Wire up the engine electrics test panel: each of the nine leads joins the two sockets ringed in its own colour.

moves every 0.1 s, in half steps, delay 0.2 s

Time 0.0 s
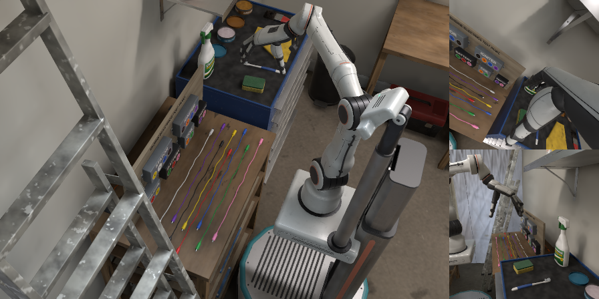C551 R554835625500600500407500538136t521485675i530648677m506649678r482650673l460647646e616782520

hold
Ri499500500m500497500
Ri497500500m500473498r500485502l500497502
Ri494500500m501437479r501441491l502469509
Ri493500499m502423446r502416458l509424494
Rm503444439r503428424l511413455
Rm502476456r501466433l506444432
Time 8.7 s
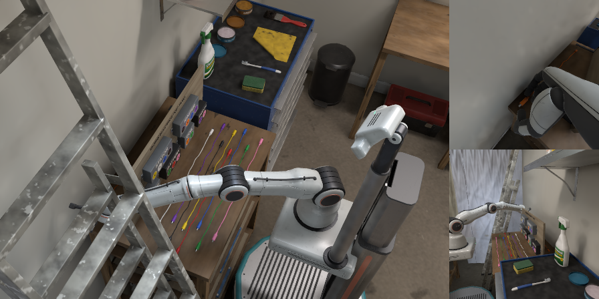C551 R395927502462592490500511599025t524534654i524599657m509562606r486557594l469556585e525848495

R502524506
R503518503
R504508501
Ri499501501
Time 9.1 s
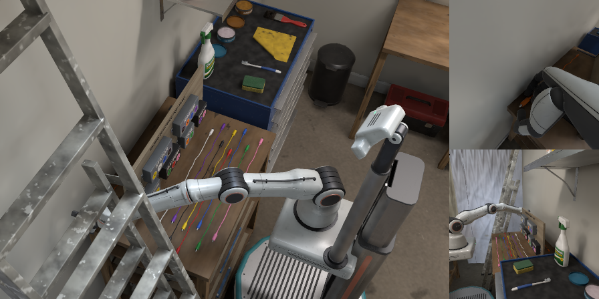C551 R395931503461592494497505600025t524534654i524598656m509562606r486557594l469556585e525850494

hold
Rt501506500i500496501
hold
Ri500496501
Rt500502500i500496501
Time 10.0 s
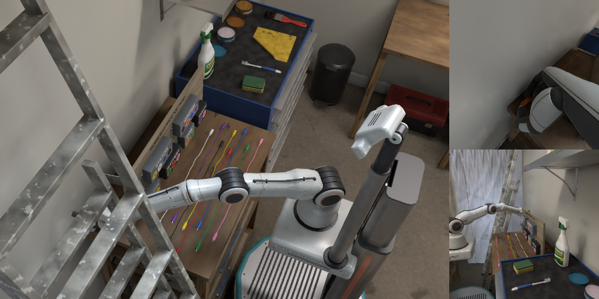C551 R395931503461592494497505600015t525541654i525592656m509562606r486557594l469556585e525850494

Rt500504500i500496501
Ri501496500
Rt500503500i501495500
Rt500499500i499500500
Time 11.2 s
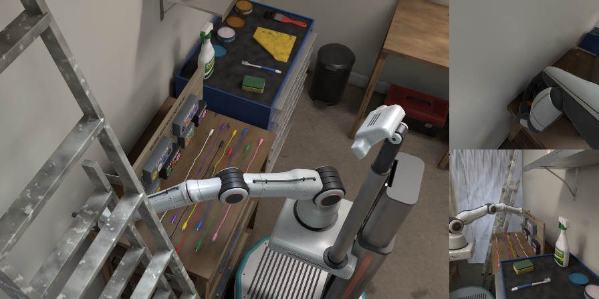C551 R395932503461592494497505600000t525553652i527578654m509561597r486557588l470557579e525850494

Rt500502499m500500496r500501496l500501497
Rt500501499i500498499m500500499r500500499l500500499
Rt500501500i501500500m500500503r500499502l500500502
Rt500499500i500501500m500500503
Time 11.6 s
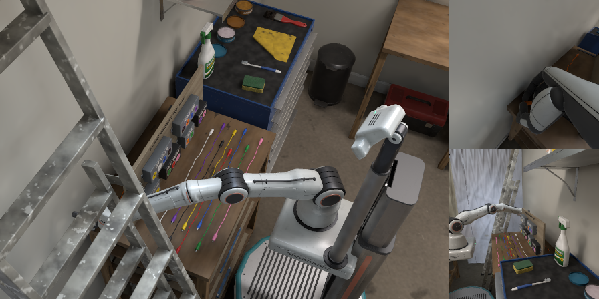C551 R395932503461592494497505600000t525552652i526579655m509561593r486558583l469558575e525850494

Rt500499500i500502500r500500502l501500502
Rt500498500i499502500
Rt500497500i500503500
Rt500493501i499509501m500500503r500500503l500499502
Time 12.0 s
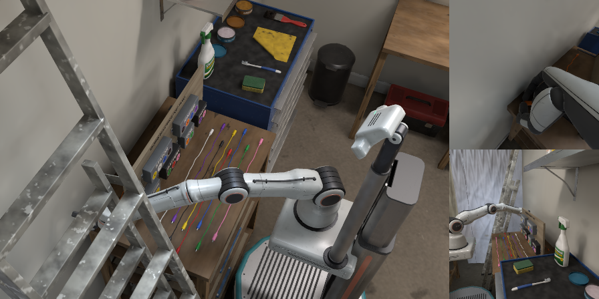C551 R395932503461592494497505600000t525551652i526580655m509561595r486557586l470558577e525850494

Rt499493502i498511502m500502505r499501504
Rt500496502i498511503m500501508r499500506l500499502
Rt500499501i498508503r500500503l500500502
Ri498506502r500500503l500500502
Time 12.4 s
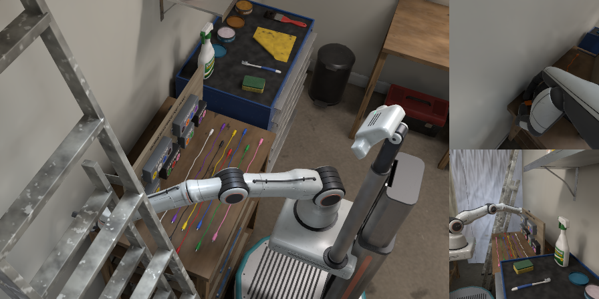C551 R395932503461592494497505600010t525544654i525589655m509562600r486558590l469557580e525850494

Ri498505502m500500502r500500502l500500502
R507500502499498498500i499504502l500500502
R514498504500494494500l501500502
R518500505500492492500i499502502
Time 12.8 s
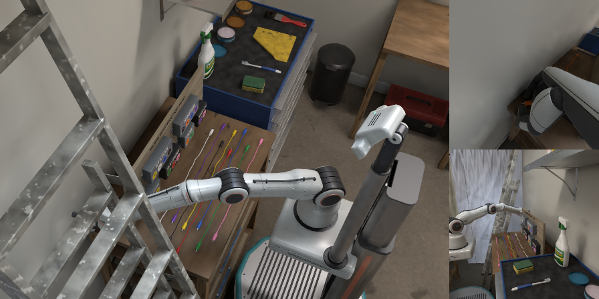C551 R395931503461592494497505600011t525544654i525591656m509562604r486558593l469557582e525850494

R518502505500490492500i499501502l501499501
R516504503500492492500l500499501
Ri499500502
Ri499500502l501499501
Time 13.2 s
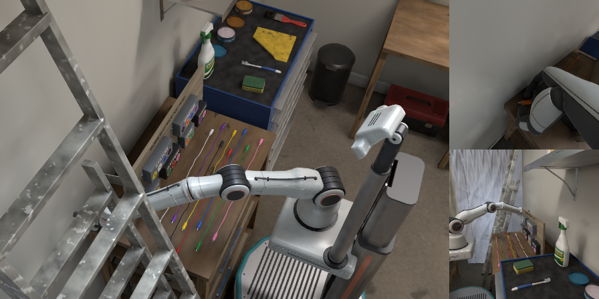C551 R398931503468594492490505599011t525544654i524592657m509562605r486557593l470556584e526845495

hold
Rt500504500i501495500
Ri501494500
hold
Rt499502500i500495500
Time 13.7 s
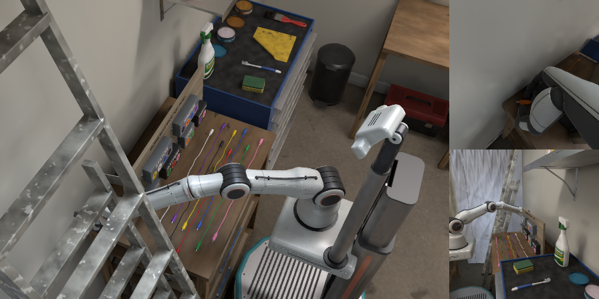C551 R399931504468595492490505599007t525547654i525587656m509562605r486557593l470555584e526845495

Ri500496500
Rt499502500i500496500
Rt500503500i500496501
Rt500504500i500496501
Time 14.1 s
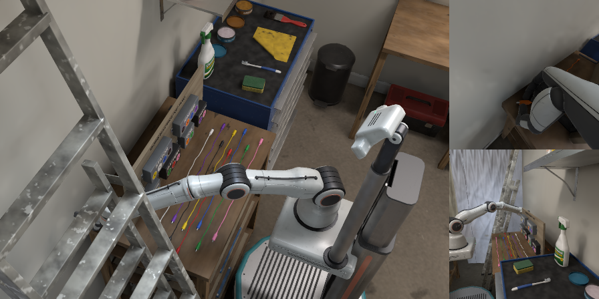C551 R399932504468595492490505599002t524549654i526583656m509562605r486557593l470555584e526845495

Rt500502499i500498499
Rt501508496i501493496m500500497r500500497l500501497
Rt502514493i503487492m500500495r500500496l501500496
Rt502515492i503486492r500500496l501501496
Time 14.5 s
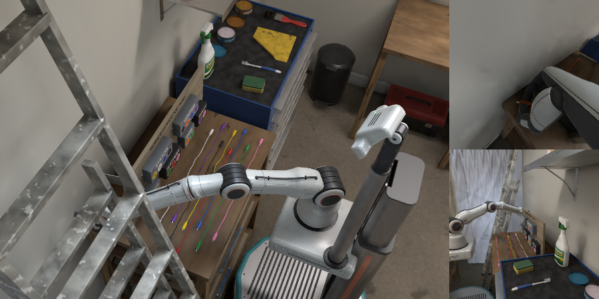C551 R399932504468595492490505599000t524551654i526581656m509562605r486557593l470555584e526845495

Rt502516493i503485493m500500495r500500496l501501496
Ri502486493m500500496r500500496l501501496
Rm500500496r500501496
Rm500500496r500501496l500501497
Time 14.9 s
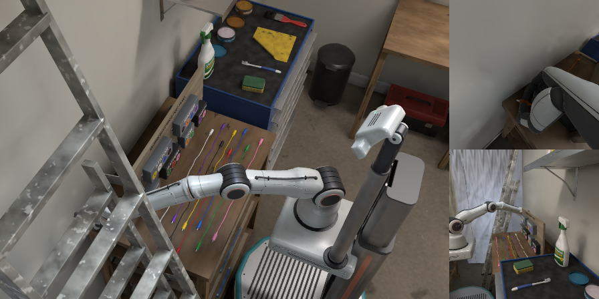C551 R399932503469595492490505599000t525553654i527578655m509562598r486557588l470557579e526845495

Rm500500496r500501496l500501497
R500494500499502503500m500500496r500501496l500501497
R499480498495504504500m500501496r499501497l500501497
R496466495491506505500t501514493i502487493r499501497
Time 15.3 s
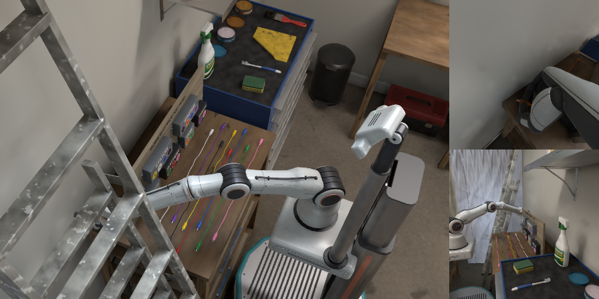C551 R399932503468595492490505599000t525553654i526579655m509562593r486558583l470558575e526845495

R495458491487508506500t501511495i502490495m500501497r499502498l500501498
R495464489485508507500t500507496i501493497m500501497r500502498l500501498
R495470491487508506500t500506497i501495498m500501498l500501499
R498476494490506503500t501508496i502493496m500501500r500502499
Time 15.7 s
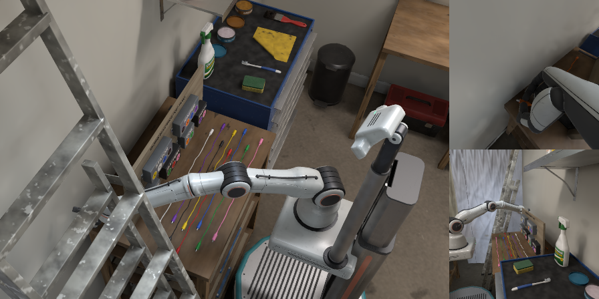C551 R397925501464592487495512599000t525553654i526579656m510563589r486559580l469559572e527842496

Rt501506497i501494497
hold
hold
hold
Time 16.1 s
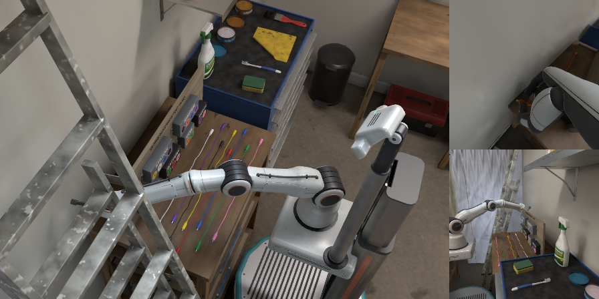C551 R396922500462591483498518598000t525553654i526579656m510564589r486561579l469560571e527842496

hold
hold
R505494503
hold
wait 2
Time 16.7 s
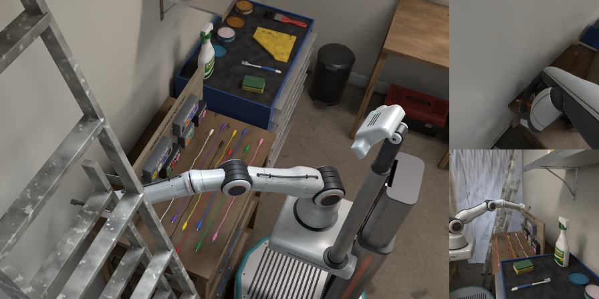C551 R397922500462591483498518598000t525553654i526579656m510564589r486561579l469560571e527841496

hold
R501476496493504504500
R497452490486510509500
R491426486481512512500t500507497l501500501
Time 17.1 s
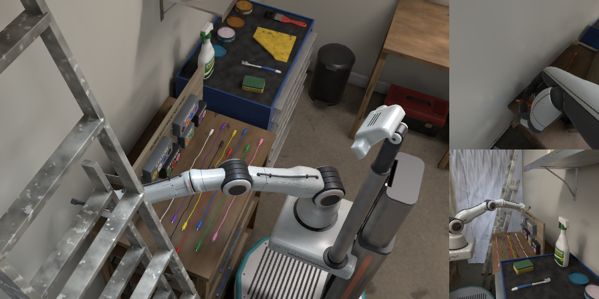C551 R396920500461590482499519598000t525553654i526579656m510564589r486561579l469560571e527840496

R491416484477514513500t500506497
R493410485477514513500t500507497i501493497
R494408487477512513500t500506497i501494497
R495406491481510512500t501508496i502493496
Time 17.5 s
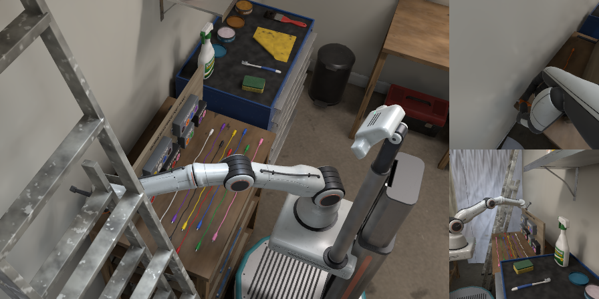C551 R394905496451583474506533594000t525553654i526579656m510564589r486562579l469560572e530833498

R499404496483508514500t501506497i501494497
R502406499485508513500
R504404501487506512500
R508408504489506512500
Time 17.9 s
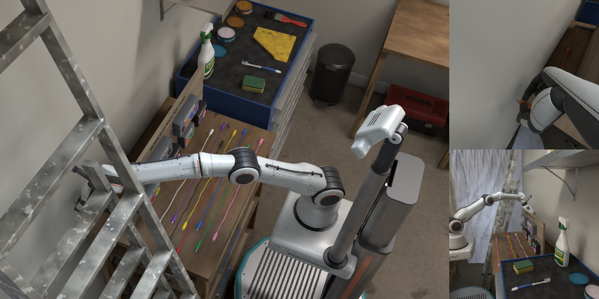C551 R392882494440573467509547588000t525553654i526579656m510564589r486562579l469560572e534825500

R509406508491506513500
R512404511495504512500
R515406514497504511500
R520408517500504513500
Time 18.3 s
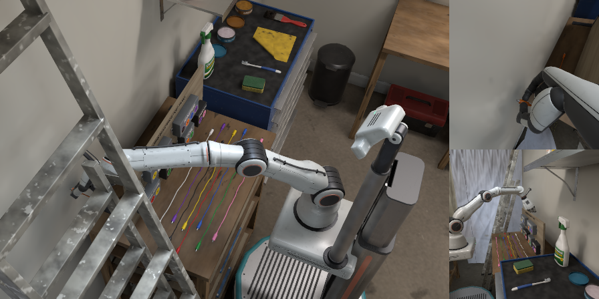C551 R393862495432565465508553584000t525553654i526579656m510564589r486562579l469560572e540817501

R523410520502504512500
R526408523504504511500
R527412525503504510500
R525412521505506509500
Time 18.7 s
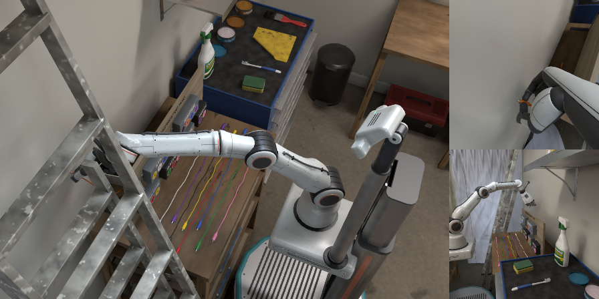C551 R396845498426559467506554584000t525553654i526579656m510564589r486562579l469560572e547808503

R524410516507508510500
R523414507507508510500t500507497i501493496
R520416504507506508500t501509496i502491495
R520424502507506508500t501510495i502490494
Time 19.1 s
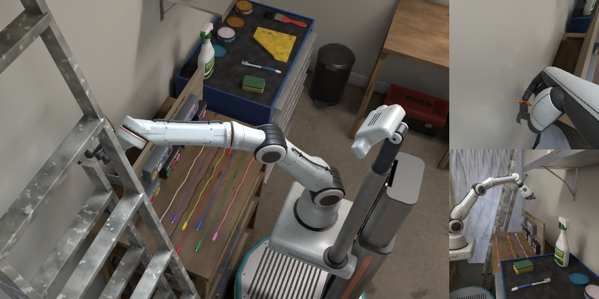C551 R401826503421555473506550586000t525553654i526579656m510564589r486562579l469560572e552803503

R520428502507506508500t501512494i502488493
R520432498505506509500t502514493i503487492
R519438494502504508500t501512494i502488493
R518444484502504508500t501513493i503487492
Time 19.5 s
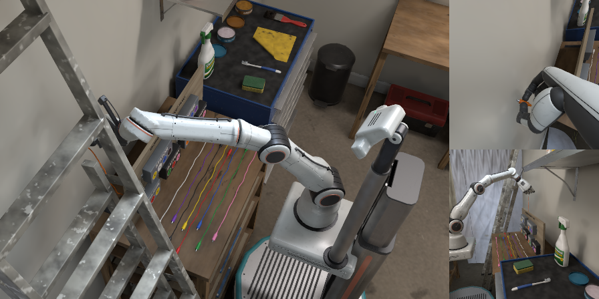C551 R405808503416551480507546588000t525553654i526579656m510564589r486562579l469560572e554802501

R518450476500504508500t501511495i502488494
R518458465t501513494i503487493
R522464462497502505500t501515492i502485491
R530472461497502505500
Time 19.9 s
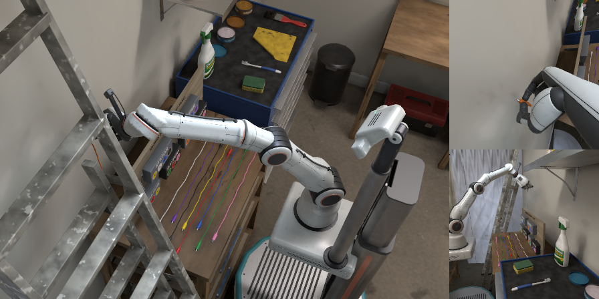C551 R408798499414547482507546588000t525553654i527579656m510564589r486562579l469560572e554803498

R541476464497502505500
R553484469497500503500
R558494471494500502500t501513494i503487493
R559496475494500500500t501515493i503485491
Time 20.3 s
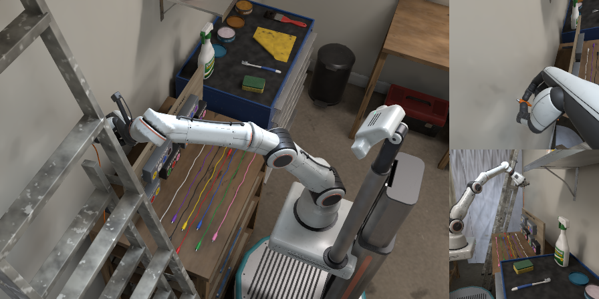C551 R414792491412544483507548588000t525553654i526579656m510564589r486562579l469560572e562797496

R561498475493500498500
R562498477
R562498477496500499500
R560498477494500500500
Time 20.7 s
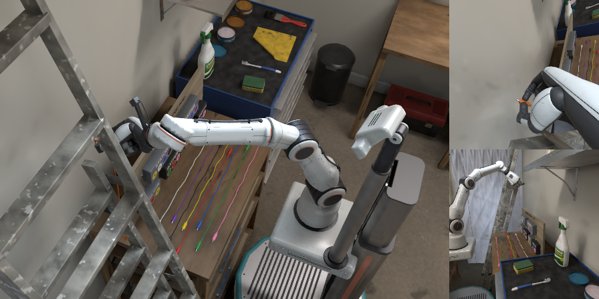C551 R427792485411542481507552585000t525553654i526579656m510564589r486562579l469560572e576790498

R558498478494500500500
R551498482495500497500
R541498485
R523498493497498499500
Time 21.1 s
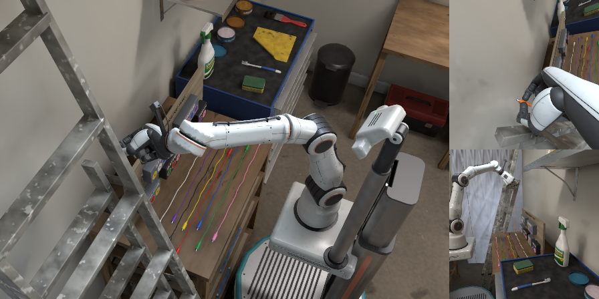C551 R440792479411541479506555583000t525553654i526579656m510564589r486562579l469560572e587786501

Rt501513494i503486492
Rt501511495i503488493
Rt501507497i502492495m500500499r499500499l500500499
Rt500505498i501494496
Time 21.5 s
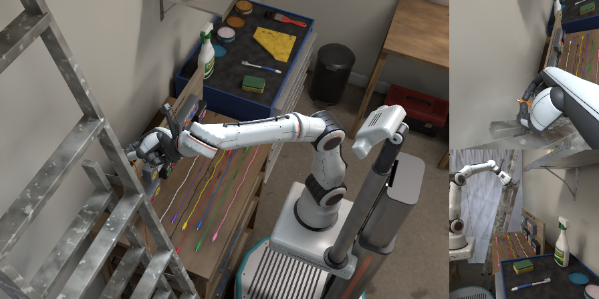C551 R443792478411541478506556583000t525553654i526579656m510564589r486562579l469560572e589785501

hold
Rm500500501l501500501
hold
hold
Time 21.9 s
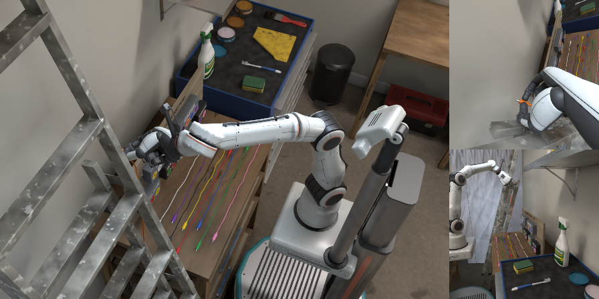C551 R443792478412541478506556583000t525553654i527579656m510564588r485561579l468560571e589785501

hold
B497498500
B488491500
B475482500
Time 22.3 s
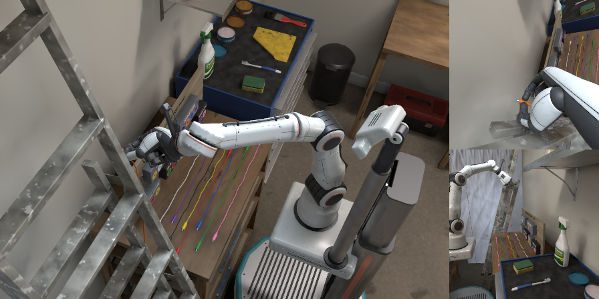C551 R443792478412542478506556583000t525553654i527579656m510564589r485561579l469560572e589785501

Rt501506497i501492496 B464474500
Rt501508496i501491495 B459470501
Rt501505497i501493496 B460471501
B466476500
